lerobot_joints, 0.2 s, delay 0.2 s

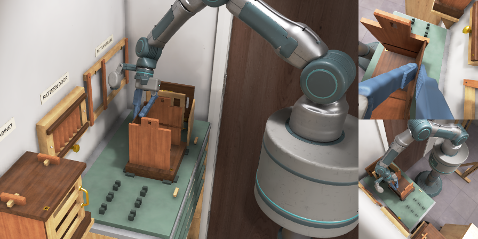R joints -4 58 83 35 56 45, 614 159 209, -20 46 -87, 91 41 0, 4. Torso joints 433. Base. Camera -259 1067 967, 51 -68 -52, -78 -62 5
{"j1.pos": -4.1, "j2.pos": 57.7, "j3.pos": 83.0, "j4.pos": 34.7, "j5.pos": 55.5, "j6.pos": 45.5, "grip.pos": 4, "t1.pos": 432.6, "forward.pos": 0.0, "left.pos": 0.0, "turn_left.pos": 0.0}

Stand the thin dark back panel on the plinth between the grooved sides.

{"j1.pos": -4.1, "j2.pos": 57.8, "j3.pos": 83.0, "j4.pos": 34.7, "j5.pos": 55.4, "j6.pos": 45.4, "grip.pos": 23, "t1.pos": 432.6, "forward.pos": 0.0, "left.pos": 0.0, "turn_left.pos": 0.0}
